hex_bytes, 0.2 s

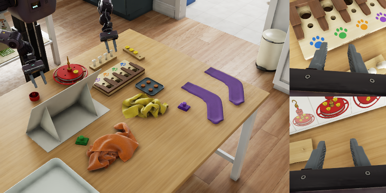R -575 1176 1513, 40 71 -58, -83 0 -56, 44. L -211 1201 1889, 23 68 -70, -95 -1 -33, 36. Base. Camera 2112, 0 64 77, 100 0 0

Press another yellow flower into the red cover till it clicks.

8007FC7FE8008008009A07755B479F94A7F96CAAB6800800800
